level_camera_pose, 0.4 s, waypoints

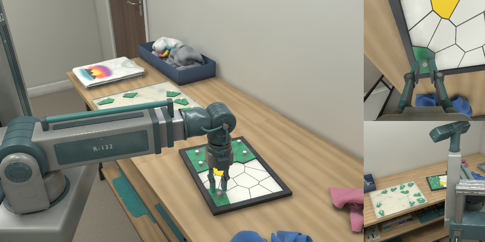R 85 688 803, 0 100 0, 98 0 17, 21. Base. Camera 743, -2 50 87, 100 3 0
R521672451500600500598500517021 B500500500

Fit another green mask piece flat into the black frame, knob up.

R511670471500600500595500469021
